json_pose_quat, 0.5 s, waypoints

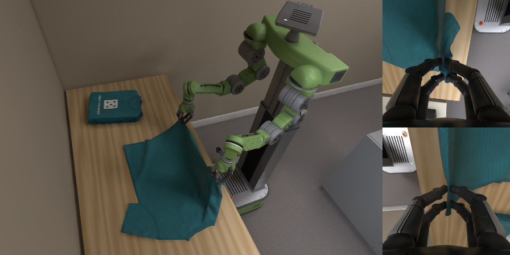R 461 -182 940, 9 0 -100, 100 0 9, 0, tips 19 -3 147, 18 13 147, -18 12 147, -18 -3 145. L 462 302 1015, 9 0 -100, -100 1 -9, 0, tips 19 2 146, 18 -14 147, -18 -7 148, -18 6 145. Base. Camera 924 829 2100, -31 -60 -74, -92 37 8
{"right": {"position": [0.461, -0.182, 0.940], "rotation": [0.030, 0.708, 0.705, 0.033], "gripper": 0.000, "thumb": [0.019, -0.003, 0.147], "index": [0.018, 0.013, 0.147], "middle": [-0.018, 0.012, 0.147], "ring": [-0.018, -0.003, 0.145]}, "left": {"position": [0.462, 0.302, 1.015], "rotation": [0.033, -0.704, 0.709, -0.030], "gripper": 0.000, "thumb": [0.019, 0.002, 0.146], "index": [0.018, -0.014, 0.147], "middle": [-0.018, -0.007, 0.148], "ring": [-0.018, 0.006, 0.145]}, "base": [0.000, 0.000, 0.000]}

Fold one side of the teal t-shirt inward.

{"right": {"position": [0.462, -0.181, 0.939], "rotation": [0.029, 0.708, 0.705, 0.032], "thumb": [0.019, 0.025, 0.130], "index": [0.018, -0.026, 0.123], "middle": [-0.018, -0.026, 0.123], "ring": [-0.018, 0.030, 0.122]}, "left": {"position": [0.463, 0.302, 1.014], "rotation": [0.032, -0.704, 0.709, -0.030], "thumb": [0.018, -0.024, 0.129], "index": [0.018, 0.025, 0.123], "middle": [-0.018, 0.033, 0.120], "ring": [-0.018, -0.027, 0.123]}}
